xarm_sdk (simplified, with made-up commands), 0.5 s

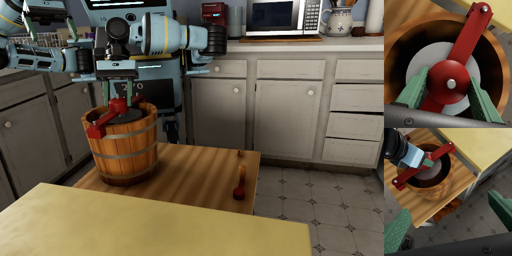R 439 -220 414, 55 33 -77, 63 -77 11, 110. L 574 -38 231, 42 -7 -90, -11 -99 2, 55. Base. Camera 1367 116 477, -91 7 -40, 10 99 -5
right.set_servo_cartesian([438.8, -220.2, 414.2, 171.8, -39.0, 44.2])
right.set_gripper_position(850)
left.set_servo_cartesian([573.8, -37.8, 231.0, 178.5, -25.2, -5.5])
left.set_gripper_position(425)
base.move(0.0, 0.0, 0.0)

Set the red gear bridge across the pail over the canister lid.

right.set_servo_cartesian([438.6, -220.0, 414.2, 171.8, -39.0, 44.2])
left.set_servo_cartesian([572.7, -37.2, 225.4, 178.7, -24.9, -5.6])
left.set_gripper_position(541)
base.move(0.0, 0.2, 0.0)
